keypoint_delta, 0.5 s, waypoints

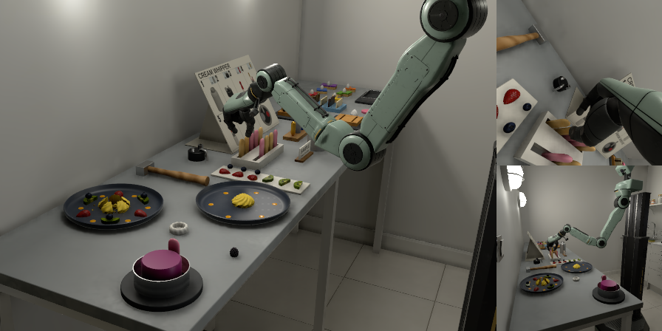R -5 559 1749, 14 90 41, -87 -8 49, 15, tips 19 32 149, 20 80 150, 8 52 89, -13 48 79. Base. Camera 672, 1 36 93, 100 -3 0

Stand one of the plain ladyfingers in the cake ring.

R500530499489499505509501494t500508500i500493500m500500500r500500500 B500500500
